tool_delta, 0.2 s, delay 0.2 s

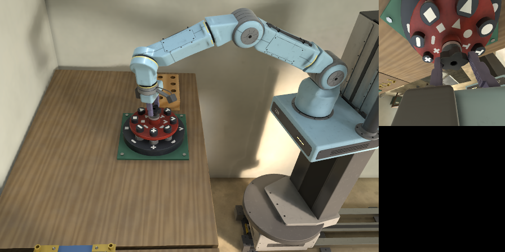R -80 749 935, 10 99 -4, 30 0 95, 46. Camera 880, 5 65 76, 100 -7 0

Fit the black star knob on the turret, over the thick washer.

R514510499509501592490
